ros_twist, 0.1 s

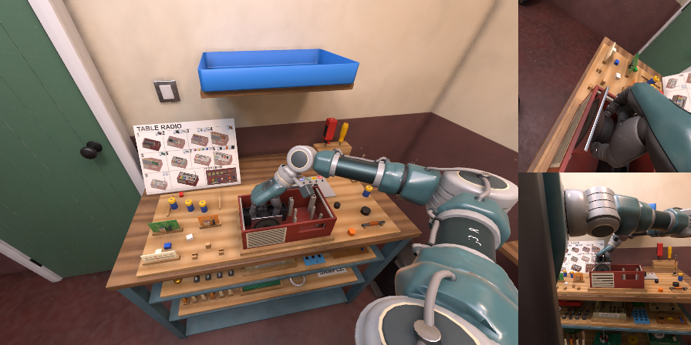R 432 -247 139, -9 4 -99, 40 92 0, 24, tips 13 20 124, 14 72 125, 6 45 63, -10 43 56, -22 42 51. Base. Head -31 40. Camera 126 -49 629, 66 -39 -64, -51 -86 0

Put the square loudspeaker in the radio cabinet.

twist: {linear: {x: -0.003, y: 0.001, z: -0.099}, angular: {x: 0.00, y: 0.00, z: 0.00}}
gripper: {position: 0.008}
thumb: {thumb_x: 0.000, thumb_y: 0.000, thumb_z: 0.000}
index: {index_x: 0.000, index_y: 0.000, index_z: 0.000}
middle: {middle_x: 0.000, middle_y: 0.000, middle_z: 0.000}
ring: {ring_x: 0.000, ring_y: 0.000, ring_z: 0.000}
little: {little_x: 0.000, little_y: 0.000, little_z: 0.000}
cmd_vel: {linear: {x: 0.000, y: 0.000}, angular: {z: 0.00}}
head: {pan: 0.00, tilt: 0.00}
